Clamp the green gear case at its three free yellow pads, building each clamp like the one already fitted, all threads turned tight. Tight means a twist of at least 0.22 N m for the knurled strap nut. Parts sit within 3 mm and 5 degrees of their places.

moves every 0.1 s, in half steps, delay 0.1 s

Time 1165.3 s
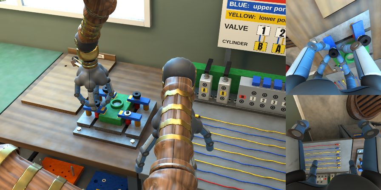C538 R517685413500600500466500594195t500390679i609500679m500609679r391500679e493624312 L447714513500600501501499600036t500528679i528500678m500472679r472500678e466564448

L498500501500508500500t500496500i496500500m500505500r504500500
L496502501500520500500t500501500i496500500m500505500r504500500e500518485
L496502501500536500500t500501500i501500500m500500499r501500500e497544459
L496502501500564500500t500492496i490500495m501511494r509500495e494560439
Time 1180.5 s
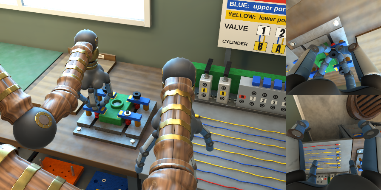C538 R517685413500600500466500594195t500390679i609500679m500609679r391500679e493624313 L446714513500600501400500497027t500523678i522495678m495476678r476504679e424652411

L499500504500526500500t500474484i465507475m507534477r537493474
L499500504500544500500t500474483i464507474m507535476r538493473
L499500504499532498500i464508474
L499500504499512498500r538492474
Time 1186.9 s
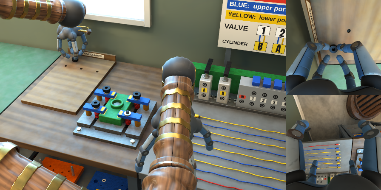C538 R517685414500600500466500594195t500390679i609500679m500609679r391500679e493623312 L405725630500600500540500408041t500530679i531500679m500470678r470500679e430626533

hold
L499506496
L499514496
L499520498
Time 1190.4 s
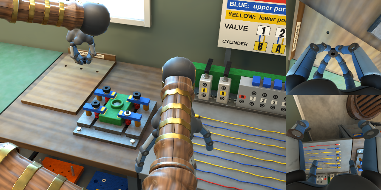C538 R517685414500600500466500594195t500390679i609500679m500609679r391500679e493624312 L427712593500600501584500446027t500523678i524500679m500476678r477499678e457615496

L550484408498444501500e529464416
L550486408498442501500e525462415
L550486408498442501500e521460414
L550484408498442501500e515458417
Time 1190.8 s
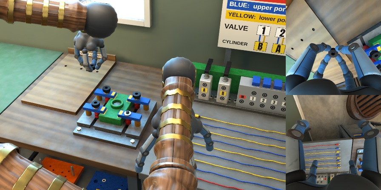C538 R517685413500600500466500594195t500390679i609500679m500609679r391500679e493624312 L438709573500600501599500486027t500523678i524500679m500476678r477499678e464607476

L550486408498442501500e511458416
L551486410500442500500e506456415
L549486410500442500500e503454417
L549484410498444501500
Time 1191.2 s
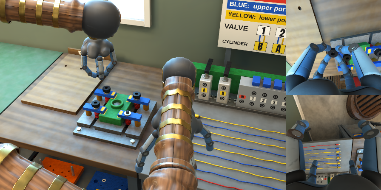C538 R517685413500600500466500594195t500390679i609500679m500609679r391500679e493624312 L450706553500600501595500530027t500523678i524500679m500476678r477499678e467598457

L549486410498446501500
L549486410498448501500
L551486410500450500500e486456425
L549486410500452500500
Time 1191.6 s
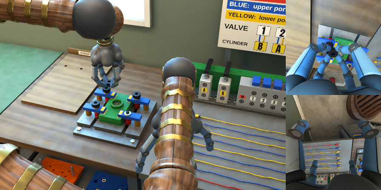C538 R517685413500600500466500594195t500390679i609500679m500609679r391500679e493624312 L461703533500600500575500566027t500523678i524500679m500476678r477499678e465588438

L549486410500456500500
L549492412498460501500
L548504415498464499500e480480447
L536524433498474499500i471499482r525502484e484500463
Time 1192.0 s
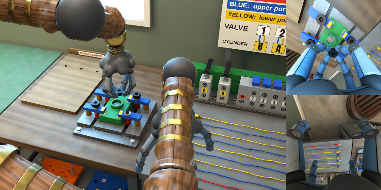C538 R517685413500600500466500594195t500390679i609500679m500609679r391500679e493624312 L473701513499600501549500587027t500523678i524500679m500476678r477499678e461580422

L525536454500484500500e490516478
L510536477e496522493
L502526493e501520502
L498512501e505508509
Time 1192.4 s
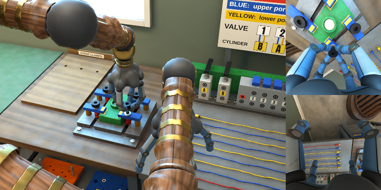C538 R517685413500600500466500594195t500390679i609500679m500609679r391500679e493624313 L479707501499600501536500593027t500523678i524500679m500476678r477499678e458582415

Re501502502 Le504504507
hold
hold
hold
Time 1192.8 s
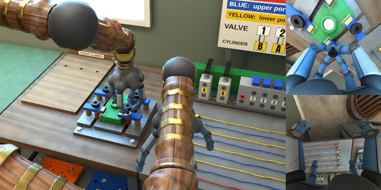C538 R518685413500600500466500594195t500390679i609500679m500609679r391500679e493623312 L480709501499600500536500593027t500523678i524500679m500476678r477499678e458582416

hold
L497498503
L497498505
hold
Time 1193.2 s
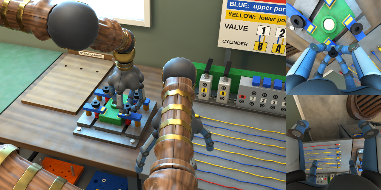C538 R517685413500600500466500594195t500390679i609500679m500609679r391500679e493624312 L479709502499600500536500593027t500523678i524500679m500476678r477499678e458582416

hold
hold
L496502501
L496508499499500498500
L496510499
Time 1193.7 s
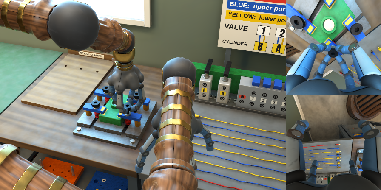C538 R517685413500600500466500594195t500390679i609500679m500609679r391500679e493624312 L479710502500600500536500593027t500523678i524500679m500476678r477499678e458583416

L496510501t501482490m501527484
L497510503
L497508503
hold
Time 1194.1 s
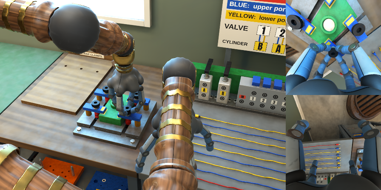C538 R517685413500600500466500594195t500390679i609500679m500609679r391500679e493624312 L479712502500600500536500593027t500523678i524500678m500476678r477499677e458584417

hold
L496504501500516500500
L496506501500536500500
L496506501500564500500
L496506501500588500500e494530493
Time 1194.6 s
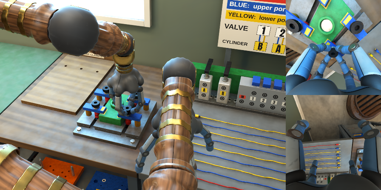C538 R517685413500600500466500594195t500390679i609500679m500609679r391500679e493624312 L479712502500600500548500588027t500523678i524499678m500476678r477500677e458586416

L496506501500598500500
L496506501500600500500
L496506501500600500500
L497504503498600501500e493534496
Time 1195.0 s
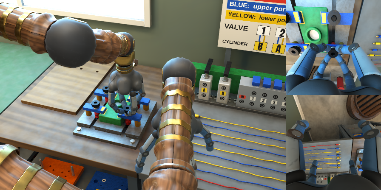C538 R517685413500600500466500594195t500390679i609500679m500609679r391500679e493624313 L479712502500600501593500537027t500523678i524499678m500476678r477500677e456592412

L496506501498600501500
L497506503499600498500
L496504501499602498500e485544491
L496504501500602500500
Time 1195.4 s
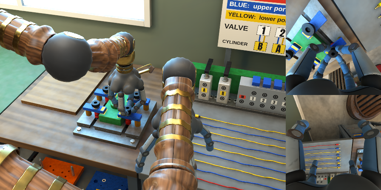C538 R517685413500600500466500594195t500390679i609500679m500609679r391500679e493624313 L479712502500600500593500463027t500523678i524499678m500476678r477500677e453599410

L496504501500600500500e486540493
L496504501500600500500
L496504501500600500500
L496504501500600500500t501482490i471500483m503527484r525502485e481550499
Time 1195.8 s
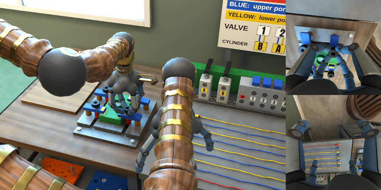C538 R517685413500600500466500594195t500390679i609500679m500609679r391500679e493624313 L479712502500600500543500410027t500523678i523499678m500476678r477500677e449608407

L498504501500600500500
L499504502500600500500e482546501
L499504502500602500500
L498504501500604500500
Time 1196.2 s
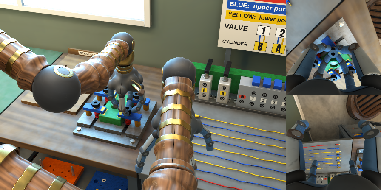C538 R517685413500600500466500594195t500390679i609500679m500609679r391500679e493624313 L479712502500600500469500405027t500523678i524500678m500476678r477500677e445618406

L496504501500604500500e474556505
L496504501500604500500
L499504502500606500500e472556510
L499504502500606500500
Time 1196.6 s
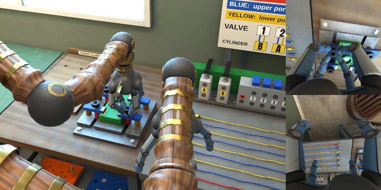C538 R517685413500600500466500594195t500390679i609500679m500609679r391500679e493624313 L479712502500600500411500454027t500523678i524500678m500476678r477500677e439629406

L498504501500604500500
L498504501499606498500e465560518
L498504501499606498500
L498504501499606498500e465558526
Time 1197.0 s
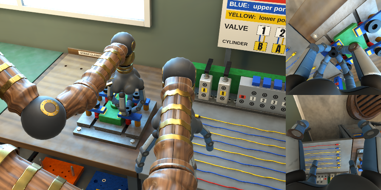C538 R517685413500600500466500594195t500390679i609500679m500609679r391500679e493624313 L479712502500600500405500531027t500523678i524500678m500476678r477500677e432642409

L498504501499606498500
L498504501500604500500e462558535
L498502501500592500500
L498502501499554498500
